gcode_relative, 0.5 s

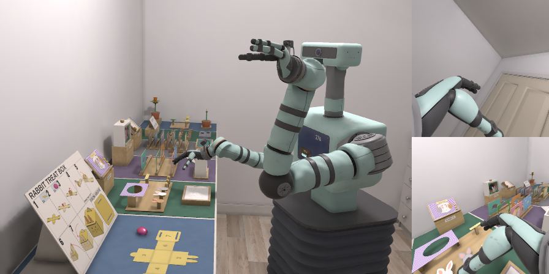R 436 -477 145, 80 15 -57, 19 -98 0, 81, tips 13 -10 103, 18 89 104, 3 90 105. L 490 316 676, 98 -17 9, -13 -94 -33, 81, tips 13 10 103, 18 -89 104, 3 -89 105. Base. Camera 838 1103 709, -30 -92 -26, -95 30 4

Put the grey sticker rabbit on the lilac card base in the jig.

T1 G91 G1 X0.0 Y0.0 Z0.5 A0.0 B0.0 C0.0 S66.0
T1 M100 (index) -4.2 0.1 -0.1
T1 M100 (middle) 0.6 -46.4 -24.1
